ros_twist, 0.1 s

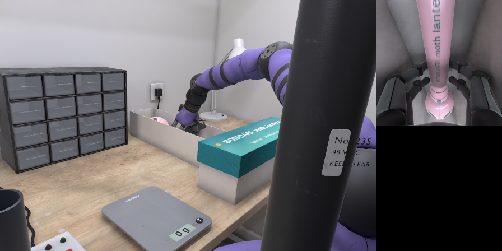R 748 232 842, 29 26 -92, -66 75 0, 37, tips 19 -27 146, 18 26 147, -18 28 147, -18 -28 146. Camera -236 257 1192, 96 -6 -28, -4 -100 5

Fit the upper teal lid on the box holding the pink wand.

twist: {linear: {x: 0.001, y: 0.000, z: 0.126}, angular: {x: 0.00, y: 0.00, z: 0.00}}
gripper: {position: 0.040}
thumb: {thumb_x: 0.000, thumb_y: -0.013, thumb_z: 0.000}
index: {index_x: 0.000, index_y: 0.011, index_z: 0.001}
middle: {middle_x: 0.000, middle_y: 0.000, middle_z: 0.000}
ring: {ring_x: 0.000, ring_y: 0.000, ring_z: 0.000}
